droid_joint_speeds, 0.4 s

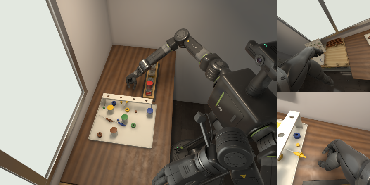R joints 92 85 -124 91 65 -31 77, 417 -541 64, 10 34 -94, 69 -70 -17, 15, tips 15 26 125, 15 68 125, 6 44 75, -10 40 67, -22 39 60. L joints 110 39 -55 87 74 -112 40, 479 234 560, 0 0 -100, -100 0 0, 96, tips 15 12 123, 21 -106 124, 4 -106 125, -13 -107 122, -28 -104 102. Torso joints 352. Base. Camera 618 339 1154, -17 -59 -79, -96 28 0

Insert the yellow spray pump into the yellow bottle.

[-0.07, -0.12, 0.01, 0.02, -0.18, 0.00, 0.27, 0.84, 0.000, 0.000, 0.000, 0.000, 0.000, 0.000, 0.000, 0.000, 0.000, 0.000, 0.000, 0.000, 0.000, 0.000, 0.000, 0.00, 0.00, 0.00, 0.00, 0.00, 0.00, 0.00, 0.00, 0.000, 0.000, 0.000, 0.000, 0.000, 0.000, 0.000, 0.000, 0.000, 0.000, 0.000, 0.000, 0.000, 0.000, 0.000, 0.000, 0.000, 0.000, 0.000]
